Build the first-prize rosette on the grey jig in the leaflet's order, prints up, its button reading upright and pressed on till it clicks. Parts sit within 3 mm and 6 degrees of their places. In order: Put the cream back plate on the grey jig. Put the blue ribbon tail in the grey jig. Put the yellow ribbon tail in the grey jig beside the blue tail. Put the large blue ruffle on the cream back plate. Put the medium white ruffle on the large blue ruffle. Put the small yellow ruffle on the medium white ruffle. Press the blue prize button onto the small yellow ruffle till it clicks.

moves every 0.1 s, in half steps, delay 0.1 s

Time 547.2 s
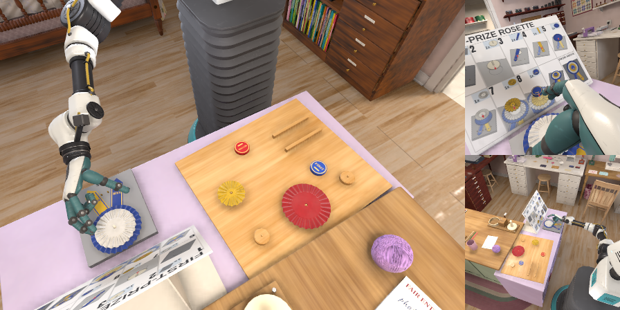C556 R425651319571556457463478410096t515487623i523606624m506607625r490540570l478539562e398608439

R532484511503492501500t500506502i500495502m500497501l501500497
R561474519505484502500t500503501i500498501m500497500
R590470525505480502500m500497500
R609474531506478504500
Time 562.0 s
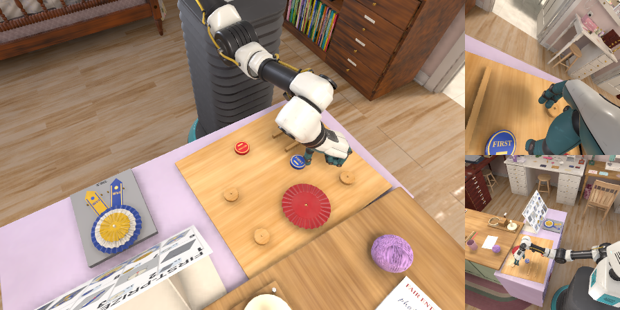C556 R557659355502600497599498516063t515508624i523586626m506585625r490540566l479539560e501616422

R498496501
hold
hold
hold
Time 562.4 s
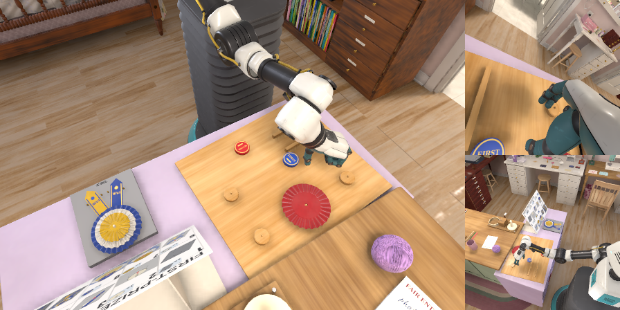C556 R557659355502600497599498516063t515508624i523586626m506585625r490540566l479539560e501616421

R485492510500502500500
R465488519498504501500
R437490531498506501500
R422494536500508500500
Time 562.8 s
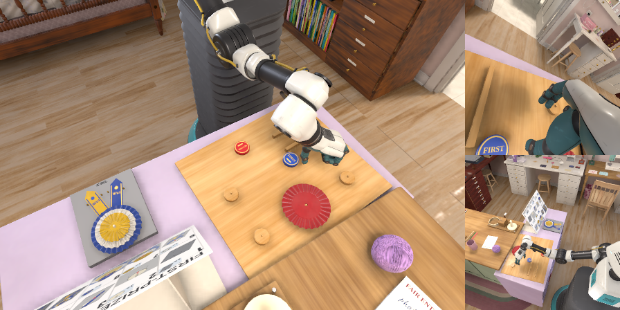C556 R552658357502600496599498514063t515508624i523586626m506585625r490540566l479539560e496623425

R427504533
R446508526500504500500
R473506513
R492500506501502502500
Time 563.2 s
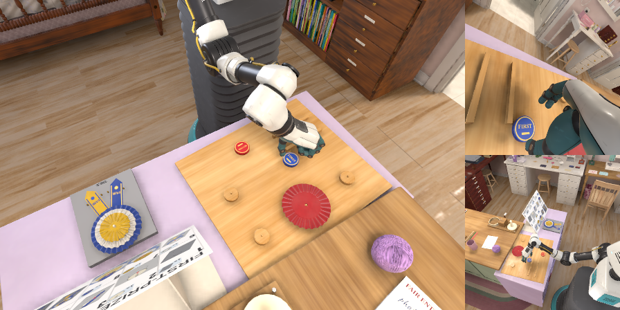C556 R539659362502600496599498510063t515508624i523586626m506585625r490540566l479539560e488633430

hold
hold
hold
R501512502
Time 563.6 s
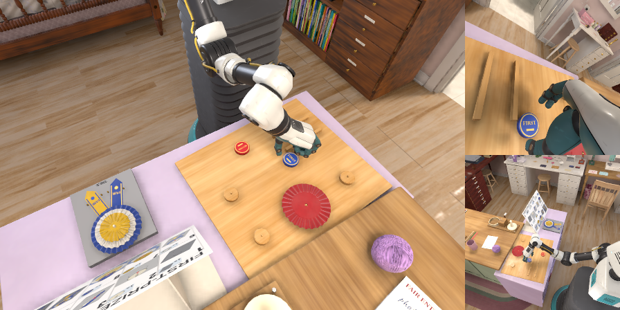C556 R538659363502600496600499509063t515508624i523586626m506585625r490540566l479539560e488633430

R501528502501500497500
R501538502
R499532503
R499524503
